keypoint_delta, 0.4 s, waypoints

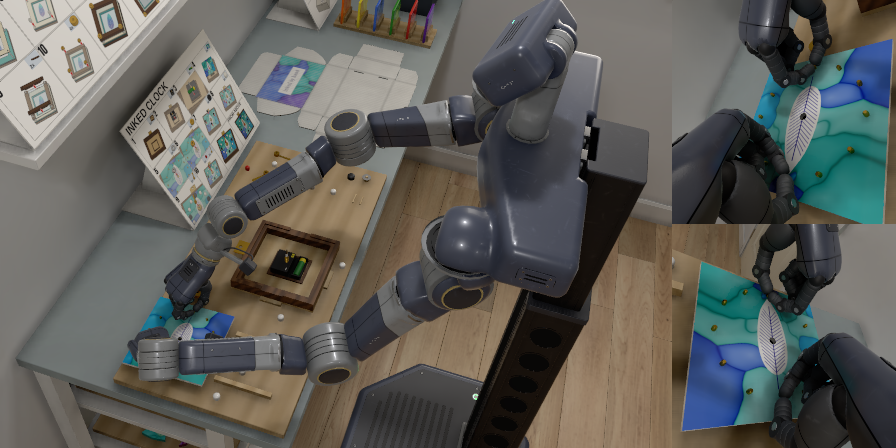R -223 1288 901, 0 100 0, -73 0 -68, 0, tips 18 38 107, 19 53 109, 6 45 63, -10 43 56, -22 42 51. L -262 1289 772, 0 100 0, 39 0 -92, 0, tips 17 -37 107, 19 -52 108, 7 -45 63, -10 -43 56, -22 -42 51. Base. Camera 1330, 5 74 67, 100 -6 0

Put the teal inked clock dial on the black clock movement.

R503448502500499501500499501t500506496i501493496m500500500r500500500l501500500 L500448502t501489493i502510494m500500500r500499500l500500500 B500500500
